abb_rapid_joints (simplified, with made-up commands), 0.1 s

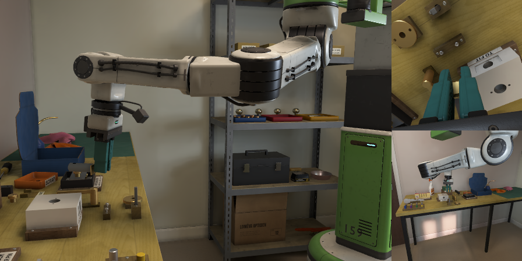R joints -26 77 84 83 -75 -88 -11, 849 -182 123, 8 -8 -99, 71 71 0, 13. Torso joints 390. Base. Camera 1176 593 318, -61 -78 -13, -79 61 1
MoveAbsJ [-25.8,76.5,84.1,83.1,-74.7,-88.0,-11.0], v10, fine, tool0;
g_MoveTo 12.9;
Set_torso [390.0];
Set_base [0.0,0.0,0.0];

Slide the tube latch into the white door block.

MoveAbsJ [-29.4,75.1,84.8,86.7,-73.4,-88.1,-15.3], v150, fine, tool0;
g_MoveTo 0.5;
Set_base [-0.2,-0.1,0.0];
